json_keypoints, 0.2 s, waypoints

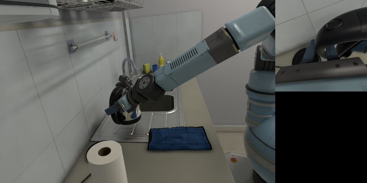R 763 573 151, 86 10 -50, 11 -99 -1, 26. Camera 293 1105 503, 48 -79 -37, -87 -48 -11
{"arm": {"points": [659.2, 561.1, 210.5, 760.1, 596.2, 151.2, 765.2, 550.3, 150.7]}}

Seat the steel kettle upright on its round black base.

{"arm": {"points": [659.0, 569.6, 216.4, 761.4, 589.8, 156.3, 763.6, 570.0, 156.7]}}
